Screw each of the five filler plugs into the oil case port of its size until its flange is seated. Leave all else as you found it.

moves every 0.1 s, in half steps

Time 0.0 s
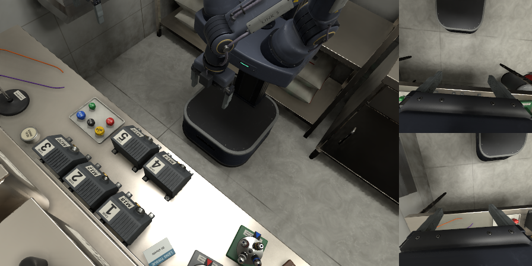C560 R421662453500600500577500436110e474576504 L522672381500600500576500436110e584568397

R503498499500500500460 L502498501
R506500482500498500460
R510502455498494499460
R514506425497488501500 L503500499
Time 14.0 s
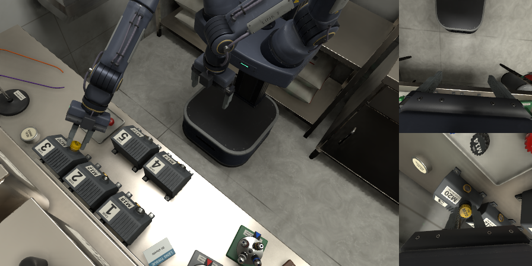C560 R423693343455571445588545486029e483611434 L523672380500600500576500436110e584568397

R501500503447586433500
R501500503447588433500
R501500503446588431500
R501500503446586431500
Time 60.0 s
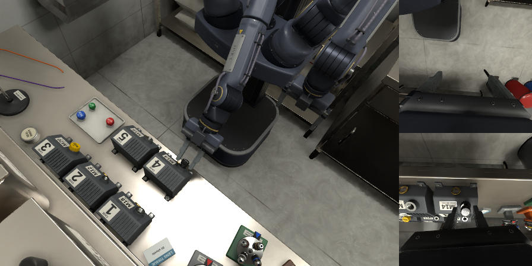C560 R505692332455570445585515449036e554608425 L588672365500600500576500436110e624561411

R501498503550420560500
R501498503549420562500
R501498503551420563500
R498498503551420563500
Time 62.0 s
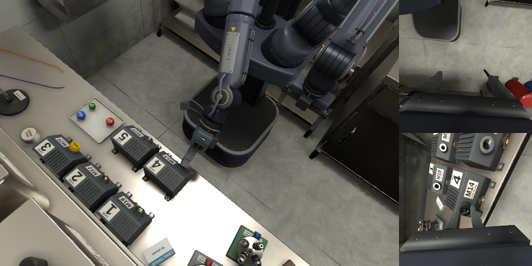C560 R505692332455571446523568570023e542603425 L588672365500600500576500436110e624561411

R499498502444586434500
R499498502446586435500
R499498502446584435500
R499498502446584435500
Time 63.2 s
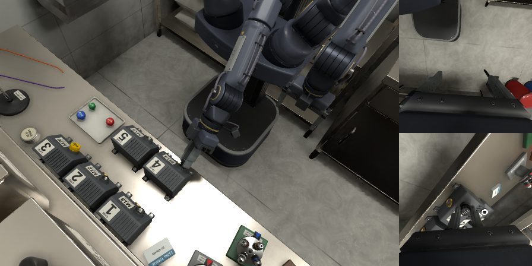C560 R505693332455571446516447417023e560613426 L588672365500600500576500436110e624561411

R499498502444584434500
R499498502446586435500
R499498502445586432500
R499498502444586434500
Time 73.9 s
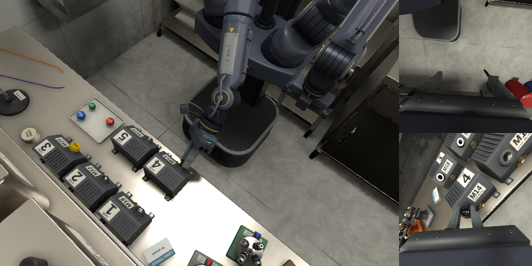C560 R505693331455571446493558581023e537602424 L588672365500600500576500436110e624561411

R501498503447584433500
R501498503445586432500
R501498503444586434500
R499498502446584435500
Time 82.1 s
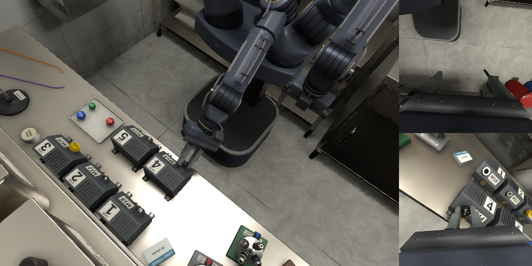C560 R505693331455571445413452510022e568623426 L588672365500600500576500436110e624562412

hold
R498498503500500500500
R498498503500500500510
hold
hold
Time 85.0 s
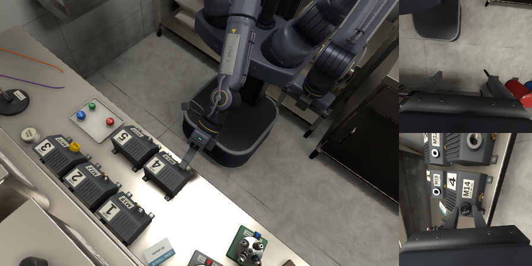C560 R504693331455571446520567571032e542604424 L588672365500600500576500436110e624562412

R500498504554414565500
R501498503550422560468
R499498502530450539500
R499500502511480513500
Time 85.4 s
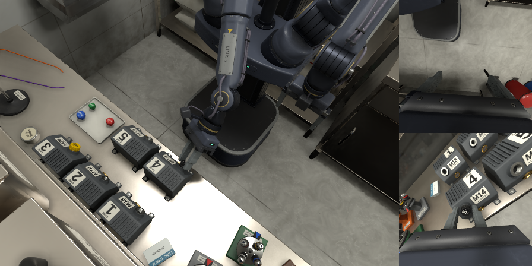C560 R504693331455571445463541583026e536602424 L588672365500600500576500436110e624562412

hold
R501498503500500500500
hold
R501498503496506495500
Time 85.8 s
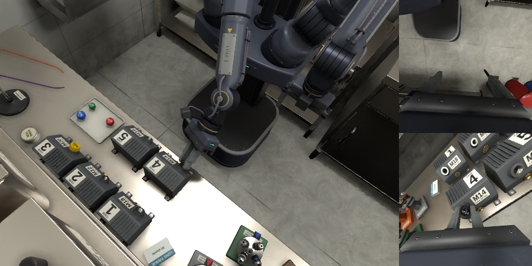C560 R504693331455571445463541583023e535602424 L588672365500600500576500436110e624562412

R501498503477536472500
R501498503456568448500
R501498503447584436500
R501498503446584435500
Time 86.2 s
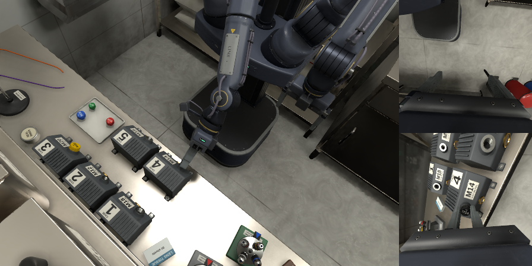C560 R504693331455571446523568569023e540603424 L588672365500600500576500436110e624562412

R501498503445586432500
R501498503445586432500
R499498502445586432500
R499498502445586432500
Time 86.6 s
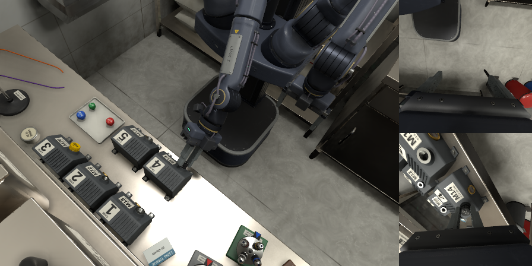C560 R504693331455571446582557506023e547605424 L588672365500600500576500436110e624562412

R499498502446584435500
R499498502445586432500
R499498502446584435500
R499496502444586434500
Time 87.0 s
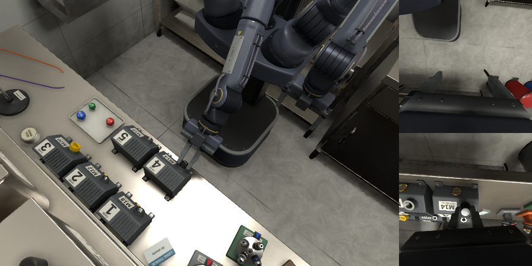C560 R504693331454571446579504438023e553609425 L588672365500600500576500436110e624562412

R499496502444584434500
R499496502445586432500
R499496502444584434500
R499496502444586434500
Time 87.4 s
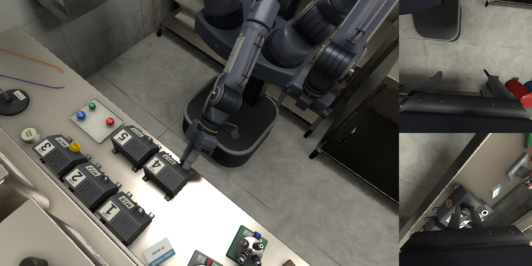C560 R505693331455571446516446417023e559613425 L588672365500600500576500436110e624562412

R499496502444586434500
R499498502446584435500
R498498503446584435500
R498498503444588434500
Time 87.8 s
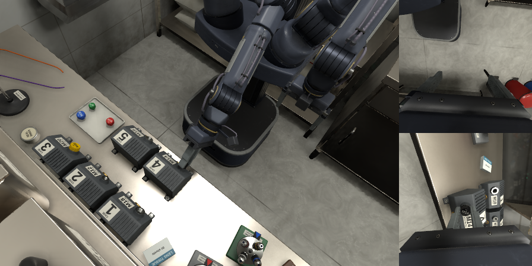C560 R504693331455571446441431458023e564618426 L588672365500600500576500436110e624562412

R498498503446584435500
R498498503448580439500
R499498502467552462500
hold
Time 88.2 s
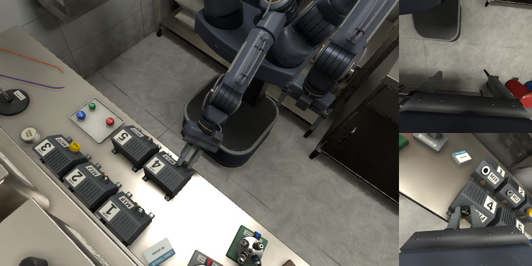C560 R504693331455571446413453511023e568623426 L588672365500600500576500436110e624562412

R501498503499502497500
hold
hold
R500498504500500500510
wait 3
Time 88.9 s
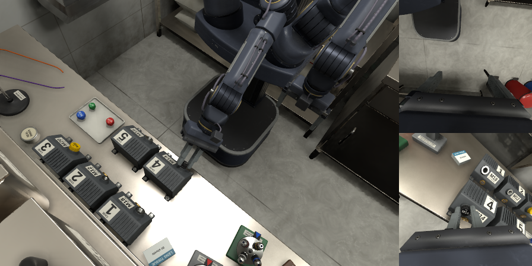C560 R504693331455571445413453511023e568623426 L588672365500600500576500436110e624562412

hold
R499498502
R499498502504494505500
R499498502523464528500
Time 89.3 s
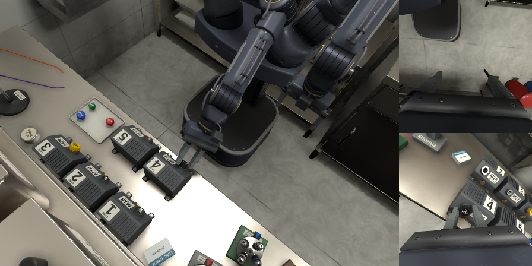C560 R504693331455571446413452509033e567623426 L588672365500600500576500436110e624562412

R501498503542432551500
R501498503551418563500
R499498502552416566500
R499498502555414568500
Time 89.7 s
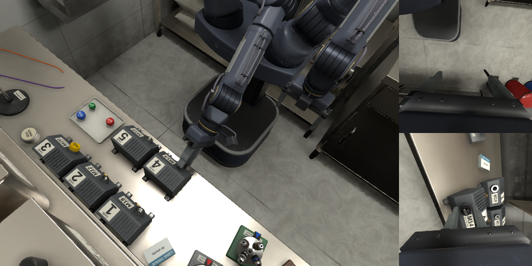C560 R504693331455570445452429448033e564618426 L588672365500600500576500436110e624562412

R499498502554414565500
R501498503554414565500
R500498504554416565500
R501498503555414568500
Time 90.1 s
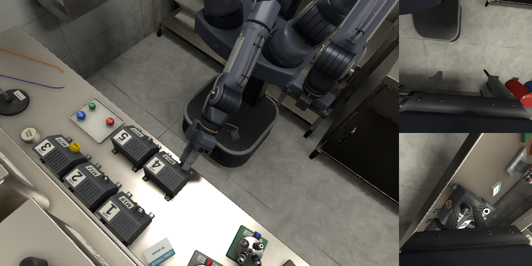C560 R504693331455571446530454416033e559613425 L588672365500600500576500436110e624562412

R499498502554416565500
R499498502554414565500
R501498503554414565500
R501498503553414567500
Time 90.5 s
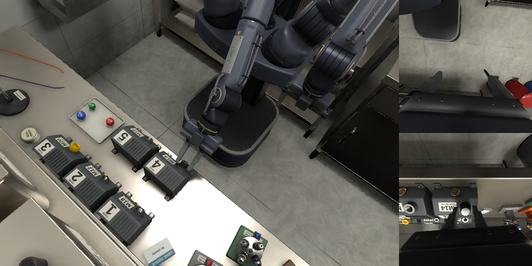C560 R504693331455571446584514448033e553609425 L588672365500600500576500436110e624562412

R499498502553416567500
R499496502553414567500
R499498502554416565500
R500498504556414566500
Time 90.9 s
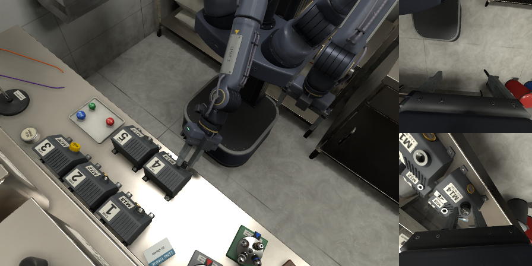C560 R504693331455571446575563519033e547606424 L588672365500600500576500436110e624562412

R501498503553416564500
R499498502553416564500
R499498502553416567500
R498498503553414567500
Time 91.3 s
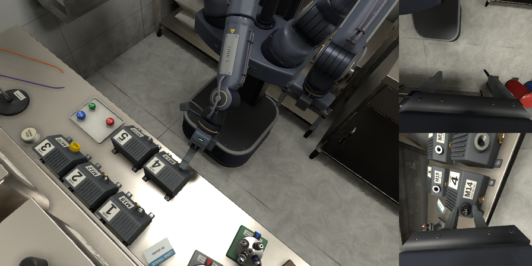C560 R504693331455571446511565575033e540603424 L588672365500600500576500436110e624562412

R501498503551418563468
R499498502531450537500
R501498503512482514500
R501498503
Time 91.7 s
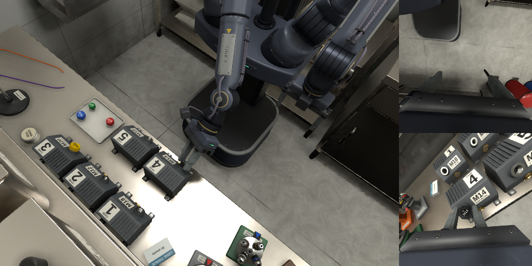C560 R504693331455571446463540584033e535602424 L588672365500600500576500436110e624562412

hold
hold
hold
hold
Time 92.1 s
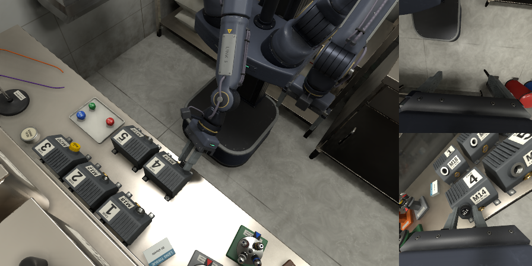C560 R504693331455571446463540584030e535603424 L588672365500600500576500436110e624562412

hold
hold
R499498502496506495500
R499498502477534472500
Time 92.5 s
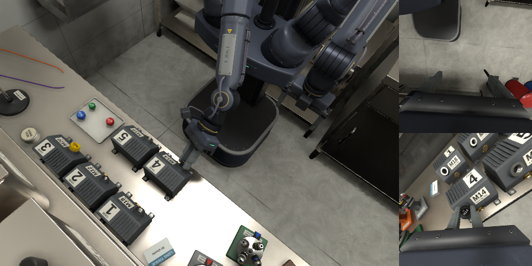C560 R504693331455571446465542584023e535603424 L588672365500600500576500436110e624562412

R499498502456566448500
R499498502446584435500
R499498502446584435500
R499498502446584435500e539512500
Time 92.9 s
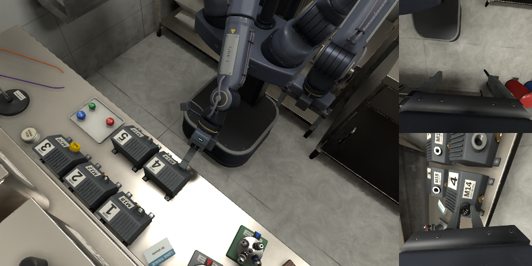C560 R504693331455571446533570563023e541604424 L588672365500600500576500436110e624562412

R499498502446584435500
R499498502445586432500
R499498502446584435500
R499498502444586434500
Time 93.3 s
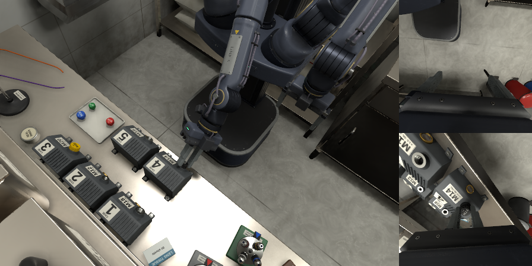C560 R504694331455571446585553497023e549607424 L588672365500600500576500436110e624561411

R499498502445586432500
R499498502446584435500
R499498502445586432500
R499498502444584434500
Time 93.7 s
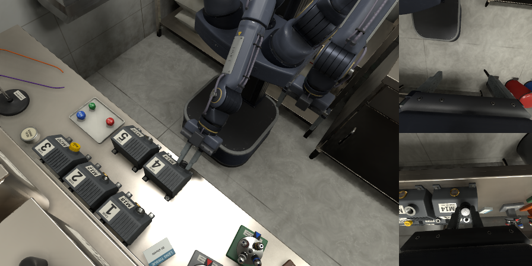C560 R504694331455571446573495432023e555610425 L588672365500600500576500436110e624561411

R499498502446586435500
R499498502446584435500
R499498502444584434500
R499498502444586434500
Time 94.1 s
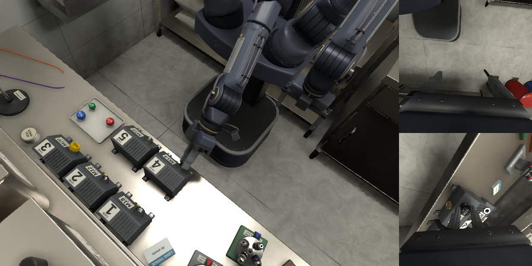C560 R504694331455571446506442419023e560614425 L588672365500600500576500436110e624561411

R499498502446586435500
R499498502444586434500
R499498502442586433500
R499498502444586434500
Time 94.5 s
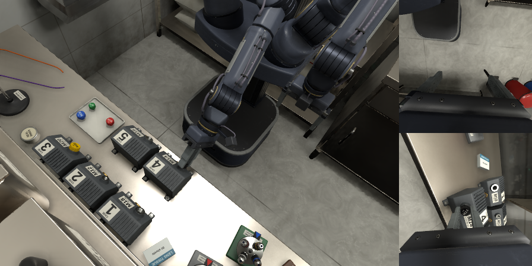C560 R504694331455571445435432466023e565620426 L588672365500600500576500436110e624561411

R499498502449580437500
R499498502466554459500
R499498502488520486500
hold
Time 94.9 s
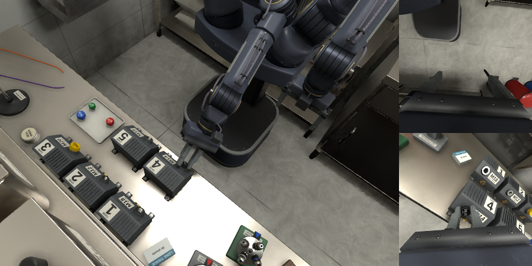C560 R504694331455571446413452510023e568624426 L588672365500600500576500436110e624561411

R498498503498502499500
hold
R498498503498502499512
hold
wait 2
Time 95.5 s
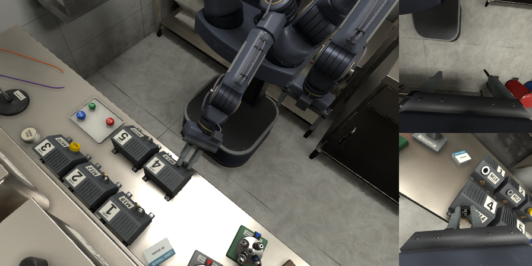C560 R504694331455571445413453511029e568624426 L588672365500600500576500436110e624561411

hold
R501498503500500500500
R502496504502498501500
R507480516510484511500
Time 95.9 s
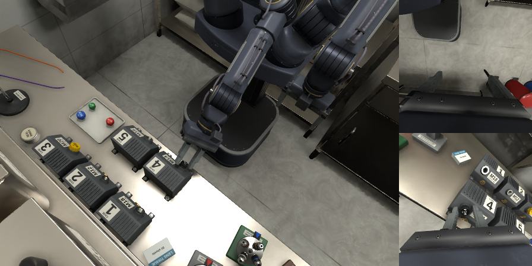C560 R504693331455571446413452509035e568624426 L588672365500600500576500436110e624561411

R508460533521468524500
R494446550537446536503
R473448561551428544500
R454460561560418547500
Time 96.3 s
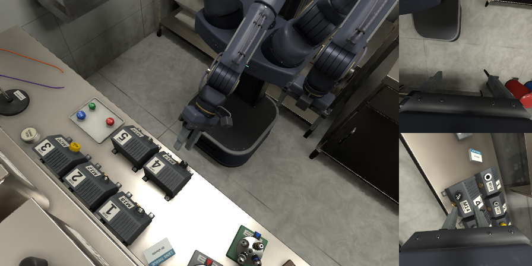C560 R501683342458575448437435458038e565606431 L588672365500600500576500436110e624561411

R446474556563412547500
R442484547562408541500
R441490541559406537500
R440494539557402536500
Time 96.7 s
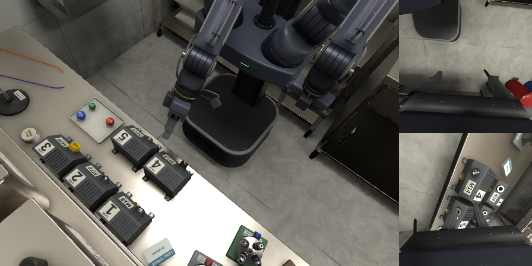C560 R489680351466584458503457410038e543589433 L588672365500600500576500436110e624561411

R444498536554400534500
R446500533550400530500
R444502532550398525500
R441504533547394523500
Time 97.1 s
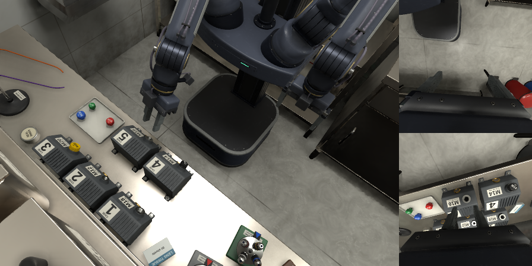C560 R477681358475592469573497432038e520584436 L588672365500600500576500436110e624561411

R442506531543392518500
R443508529540392515500
R442510531537390513500
R439514531536386510500
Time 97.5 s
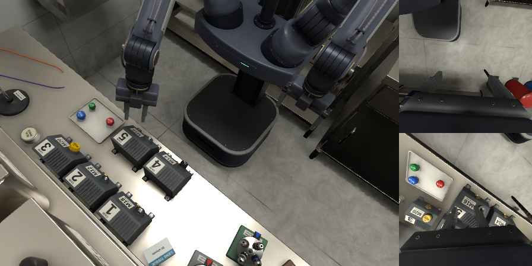C560 R465683364485597481598516508038e498588440 L588672365500600500576500436110e624561411

R438516530532388505500
R433522530530386501500
R432526529524388498500
R434536528519394495500
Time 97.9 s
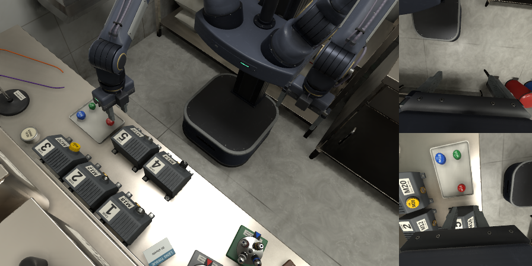C560 R450688370496600494559507580038e482599442 L588672365500600500576500436110e624561411

R437544528516404493500
R454546519509430496500
R475540511504458498500
R492522505500480500500
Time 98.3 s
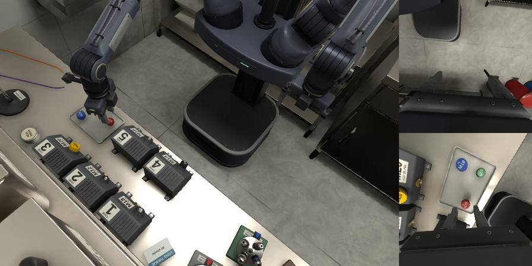C560 R442697373501600500518500598038e474612441 L588672365500600500576500436110e624561411

hold
hold
hold
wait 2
R502510501502500501500
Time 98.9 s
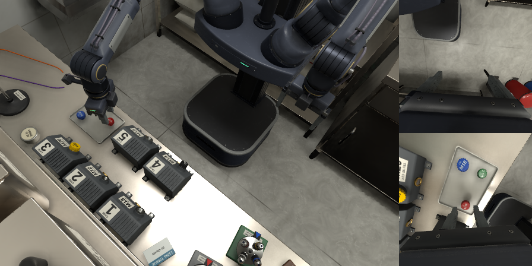C560 R442698373500600499517501598038e473613441 L588672365500600500576500436110e624561411

R502524501
R502532501
R499528502
R501520503
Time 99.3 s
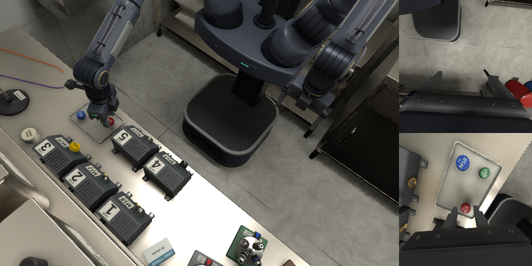C560 R442703373500600500517500598038e473616439 L588672365500600500576500436110e624561411

R501514503
hold
R501502503
hold
R502498501500500500462
hold
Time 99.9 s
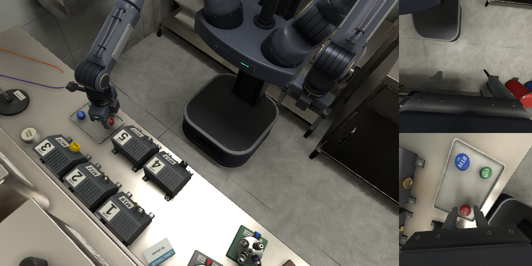C560 R442705373500600500517500598038e473617439 L588672365500600500576500436110e624561411

hold
hold
hold
hold
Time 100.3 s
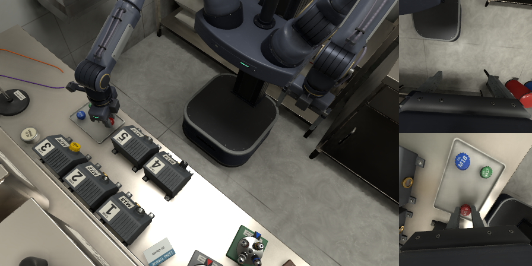C560 R442705373500600500517500598024e473618439 L588672365500600500576500436110e624561411

hold
hold
R503476502500494500500
R509452501499482502500
R523432497492452509500
